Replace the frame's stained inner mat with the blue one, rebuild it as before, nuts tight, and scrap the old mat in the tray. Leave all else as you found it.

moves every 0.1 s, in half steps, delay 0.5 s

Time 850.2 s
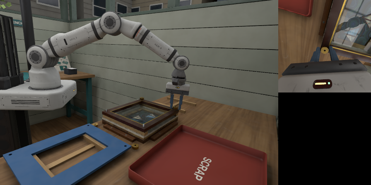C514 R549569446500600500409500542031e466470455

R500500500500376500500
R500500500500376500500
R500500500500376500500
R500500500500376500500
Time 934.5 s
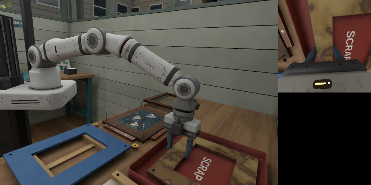C514 R537583373500600500578500438055e461492416

R498496500
hold
R500498500
hold
hold
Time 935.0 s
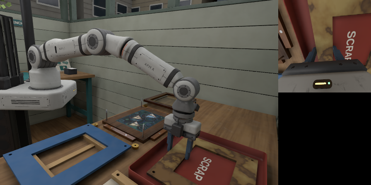C514 R537584373500600500578500438055e461493416

hold
R500498500500500500510
hold
hold
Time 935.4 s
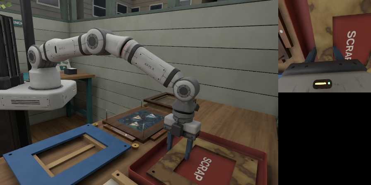C514 R537584373500600500578500438055e461493416

hold
hold
hold
R498470500
R498438500
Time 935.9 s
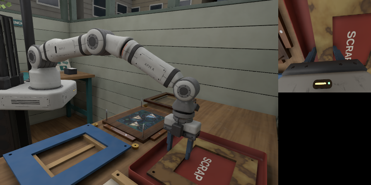C514 R537584373500600500578500438061e462493416

R498408500
R494400500
R478414500
R454438504
R423466506
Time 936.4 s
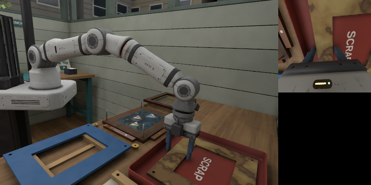C514 R537583373500600500578500438065e461491416

R399486508
R381498511
R375498510
R371500512
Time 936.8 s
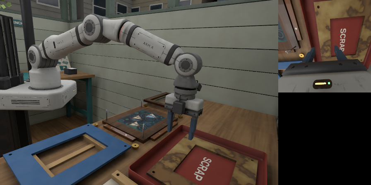C514 R534562373500600500578500438065e456474418

R371500510
R371500512
R373500512
R373500512
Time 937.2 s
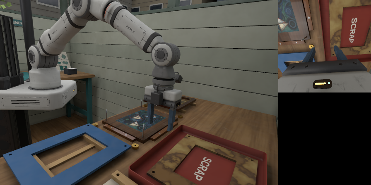C514 R512559375500600499578499438065e443453420

R373500510
R373500510
R373500510
R373500510
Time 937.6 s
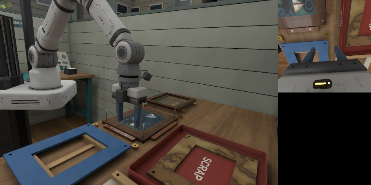C514 R485559377501600500578499438065e428439422

R377500510
R395506508
R419514506500502502500
R452528502
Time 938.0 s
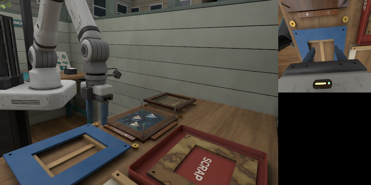C514 R458559380501600500578499438065e414429424

R476536502
R492526501
R498510500
hold
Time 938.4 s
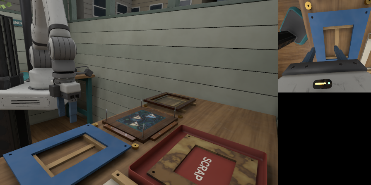C514 R437560382501600500578499438065e405425425

hold
R498524498
R498550496
R496562494
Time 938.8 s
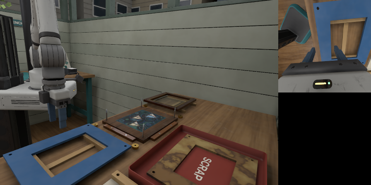C514 R430566382500600500578500437065e404427422

R498556494
R498542498
R500530498
R500516498
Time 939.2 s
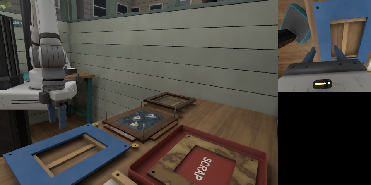C514 R430567382500600500578500437065e405428420

R500506500
hold
hold
R500500500500500500484
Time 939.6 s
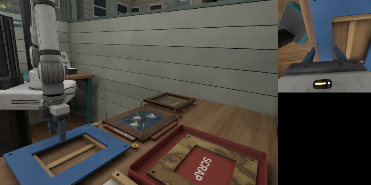C514 R429579381500600500578500437065e410435412

hold
hold
hold
hold
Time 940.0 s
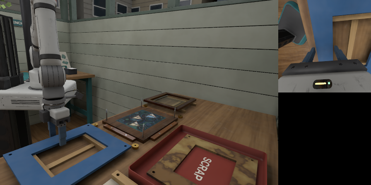C514 R429581381500600500578500437065e411436410

hold
R500496500500500500492
R500488500
R500476500
R500458498
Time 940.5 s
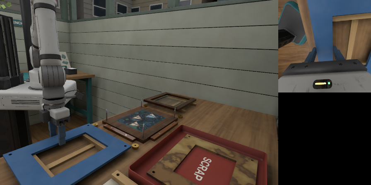C514 R429581381500600500578500437055e411436410

R500444500
R502438502
R508440507
R517450519
R529464534
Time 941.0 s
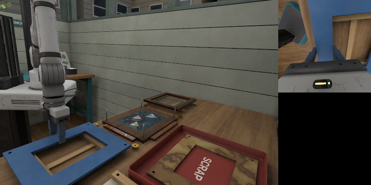C514 R429579381500600500578500437055e410435412

R544480554
R557492569
R564498577
R566500581
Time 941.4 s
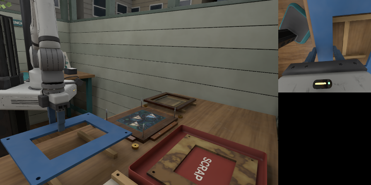C514 R430567382500600500578500437055e405428420

R566500583
R568500584
R568500582
R568500582
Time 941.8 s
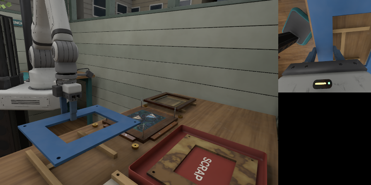C514 R438562392499600500578500437055e407424429

R568500584
R568500584
R570500584
R568500582502500498500
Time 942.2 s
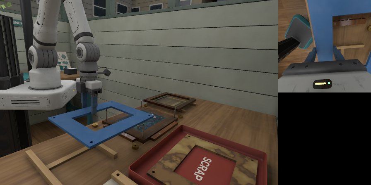C514 R454562411499600499578500437055e415424440

R568498582
R566498581500502498500
R558500573
R548504558502500498500
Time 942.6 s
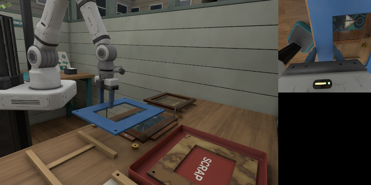C514 R468562428499600499578500437055e422425448

R531512535502498498500
R517518517
R506514506
R502504502
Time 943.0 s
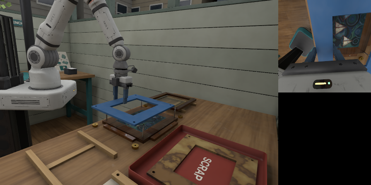C514 R482562445499600499577500436055e429428456

hold
hold
R500502500
R500506500
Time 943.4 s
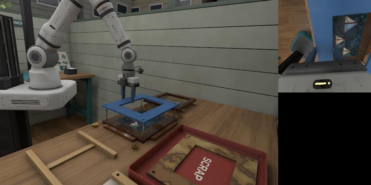C514 R487565452500600500578500437055e433431458

R500510500
R500512500
R500514500
R500512500
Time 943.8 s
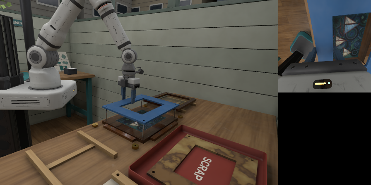C514 R487565452500600500578500437055e433431458

R500508500
hold
hold
hold
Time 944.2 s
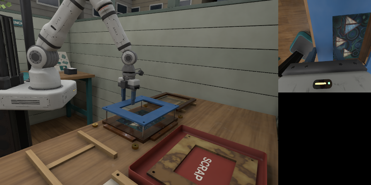C514 R488567452500600500578500437055e435432458

R500514500
R500532500
R500542500
R500540500
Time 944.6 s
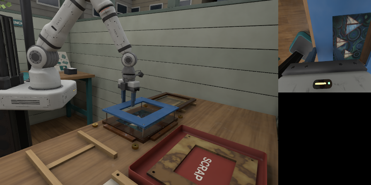C514 R488569452500600500578500437055e436433458

R500538498
R500534498
R500520500
R500506500500500500510
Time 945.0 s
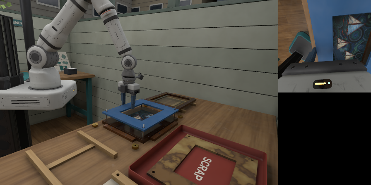C514 R488573452500600500578500437055e439435458

R498500500500500500509
R500500500
hold
hold
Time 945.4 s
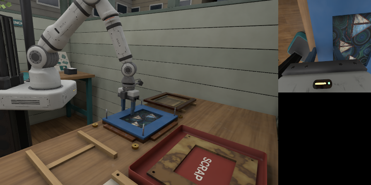C514 R488582452500600500578500437055e445440457

hold
R500468500
R498436500
R498410496
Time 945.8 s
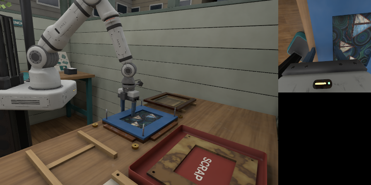C514 R488582452500600500578500437064e445441457

R497406486
R495422461
R489448435500500500484
R486474403
R483486380
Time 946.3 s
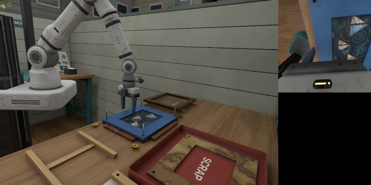C514 R488575452500600500578500437064e441436458

R480490370
R478490368
R478492368
R478492368
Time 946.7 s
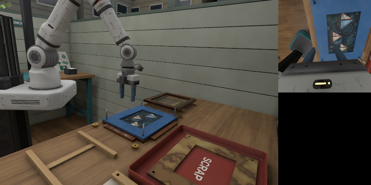C514 R486559445500600500578500437064e429428455

R478492368
R478492368
R478492368
R478492368
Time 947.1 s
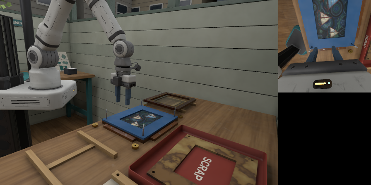C514 R482557419500600501578500437048e426428443

R480490368
R480490368
R478490368
R478492368
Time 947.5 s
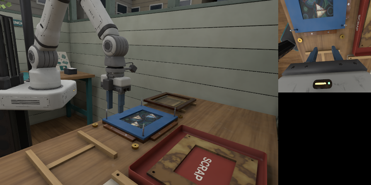C514 R478555391500600501578500437048e424432430

R478492368
R480492370
R480490370
R480490376
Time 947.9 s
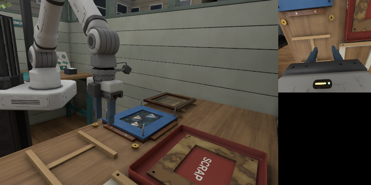C514 R474553364500600501578500437048e422438417

R484494396
R488496425
R495496461
hold
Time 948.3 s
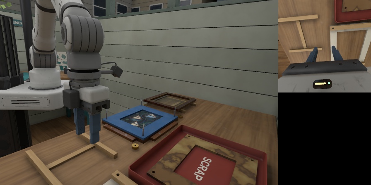C514 R469551332500600501578500437048e421452398

hold
hold
R500500500
hold
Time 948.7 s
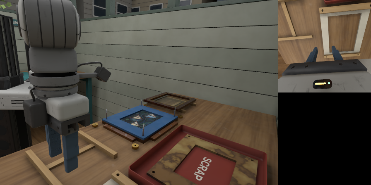C514 R465549313500600501578500437048e420464389

R502512500
R504534502
R506564506
R505588508
R507602511
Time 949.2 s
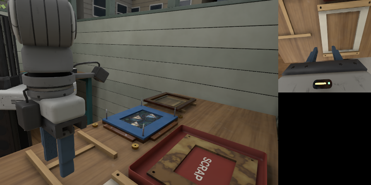C514 R465549312500600500578500437048e420464389

R507604511
R505592508
R504570506
R504548504
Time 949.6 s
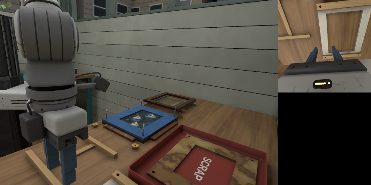C514 R466556313500600500578500437048e421466388

R502534502
R500522500
hold
hold
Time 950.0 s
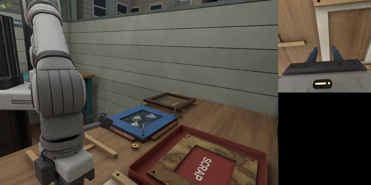C514 R467579315500600500578500437048e425477385

hold
R500500500
R500500500500500500484
hold
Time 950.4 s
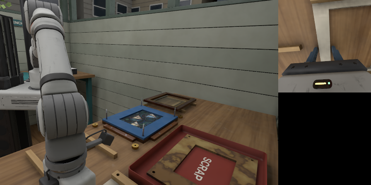C514 R468585315500600500578500437048e426480384

hold
hold
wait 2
R500498500500500500493
R500490500
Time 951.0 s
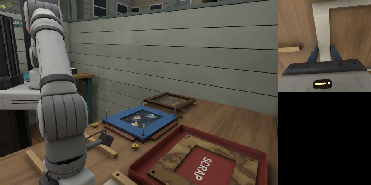C514 R468585315500600500578500437040e426480384

R500480500
R500462500
R500446498498500500500
R500436498
R502436500
R502440504
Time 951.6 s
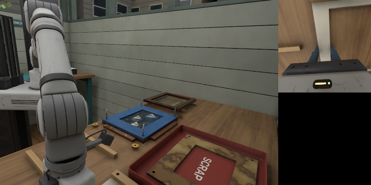C514 R468584316500600501578500437038e426480384

R501444510
R502458522
R505470535
R508482551
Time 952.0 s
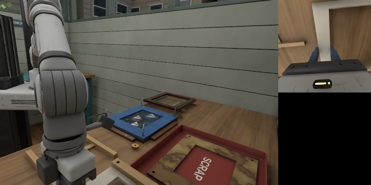C514 R468572315500600500578500437038e424472386

R509492565
R510496575
R512498581
R510498581
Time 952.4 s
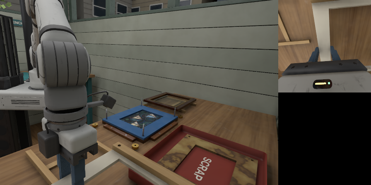C514 R468564319500600500578500437038e423467389

R510500581
R512498581
R512498583
R512498583
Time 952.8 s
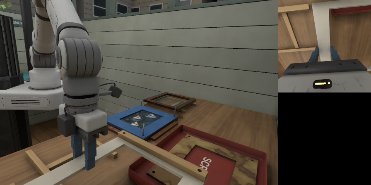C514 R470562332500600500578500437038e424457396

R510498581
R510498581
R512498581
R512498581
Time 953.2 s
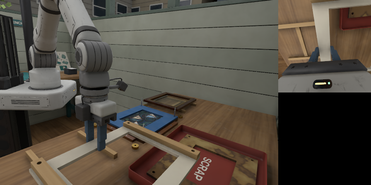C514 R473562352500600500578500437038e425446408

R512500581
R510498581500500498500
R510498583
R512498583
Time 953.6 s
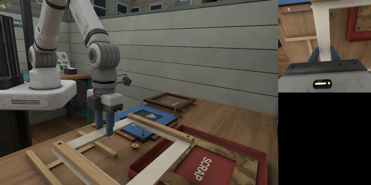C514 R475562369500600500578500437038e426440417

R512498583
R512498581
R510498581
R512498581
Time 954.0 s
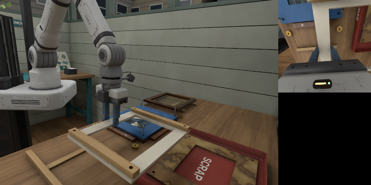C514 R477562387500600500578500437038e427436426

R512500581
R512498581
R510498583
R510498583
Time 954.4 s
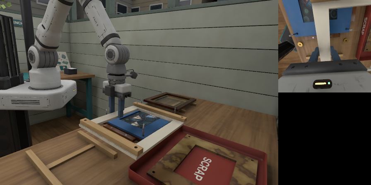C514 R479562402500600500578500437038e427433432

R510500581
R512498581
R512498581
R510498581
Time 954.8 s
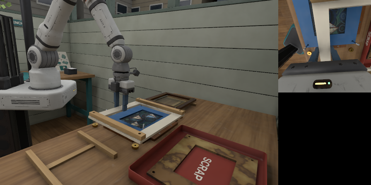C514 R482562421500600499578500437038e429430443

R508500575500502498500
R507500561
R506502547502498500500
R504510528
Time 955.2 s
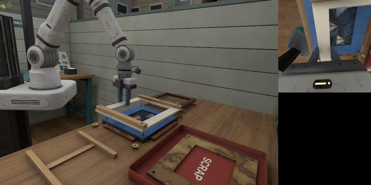C514 R484562436500600499578500437038e429429450

R503516514
R502512506
R500504502498500498500
hold
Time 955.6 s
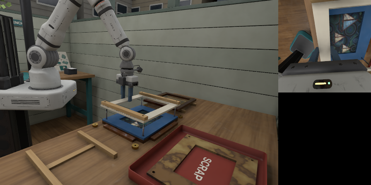C514 R486562451500600499577499436038e430429457

hold
R500500498
R500506498
R500512500
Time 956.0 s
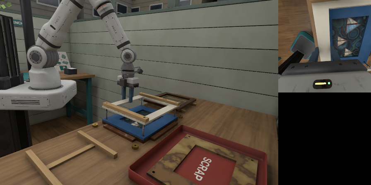C514 R486565454500600500578500437038e433430459

R500516500
R500516500
R500516500
R500516500
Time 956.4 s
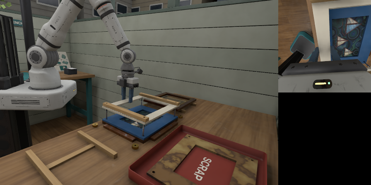C514 R486565454500600500578500437038e433431459

R500518500
R500516500
R500514500
R500508500
